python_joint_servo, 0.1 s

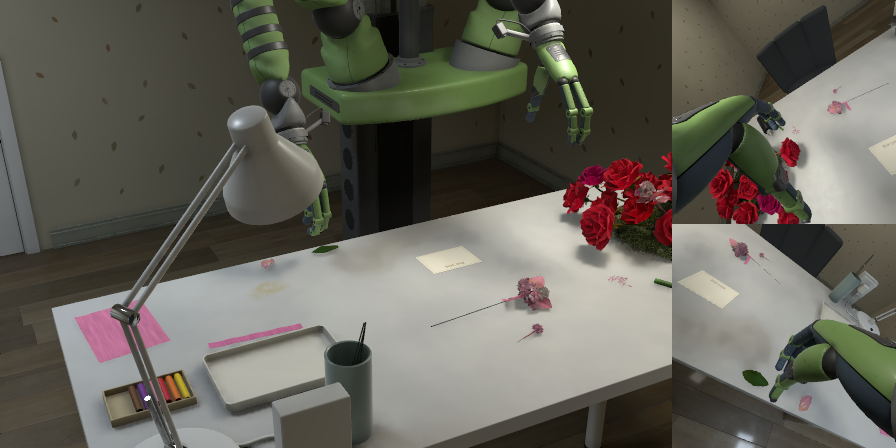R joints 53 30 18 119 37 -4 -83, 505 -504 70, -11 0 -99, 99 0 -11, 29, tips 15 20 147, 23 63 144, 6 64 143. L joints -50 49 -27 93 -41 24 64, 668 -74 239, 0 0 -100, -100 0 0, 118, tips 15 27 141, 23 -110 144, 6 -110 144. Torso joints 475. Camera 1891 -1035 776, -83 35 -43, 40 91 -4
right.servo_j([0.931, 0.517, 0.311, 2.068, 0.641, -0.063, -1.456])
right.gripper.move(0.029)
right.move_thumb(0.015, 0.020, 0.147)
right.move_index(0.023, 0.063, 0.144)
right.move_middle(0.006, 0.064, 0.143)
left.servo_j([-0.874, 0.860, -0.463, 1.623, -0.710, 0.420, 1.122])
left.gripper.move(0.118)
left.move_thumb(0.015, 0.027, 0.141)
left.move_index(0.023, -0.110, 0.144)
left.move_middle(0.006, -0.110, 0.144)
torso.move(0.475)

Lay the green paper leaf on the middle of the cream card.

right.servo_j([0.934, 0.556, 0.341, 2.076, 0.631, -0.116, -1.446])
right.gripper.move(0.028)
right.move_thumb(0.015, 0.018, 0.146)
right.move_middle(0.006, 0.064, 0.144)
